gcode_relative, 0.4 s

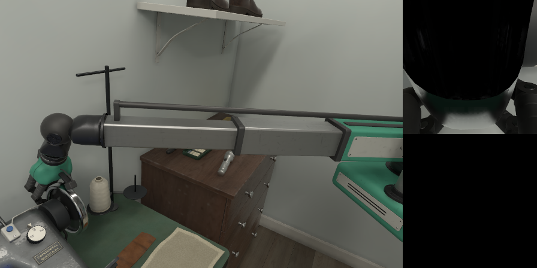R 234 1096 81, 27 26 -93, -70 72 0, 15, tips 18 -14 145, 18 17 146, -18 5 141, -18 -5 140. Camera -445 887 583, 87 -28 -41, -26 -96 11

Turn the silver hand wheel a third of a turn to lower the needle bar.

G91 G1 X-7.1 Y-6.8 Z28.3 A9.1 B-9.6 C-0.7 S0.2
M100 (thumb) 0.0 1.1 -0.1
M100 (index) 0.0 -1.1 -0.6
M100 (middle) 0.0 -1.3 -1.3
M100 (ring) 0.0 1.1 -0.4
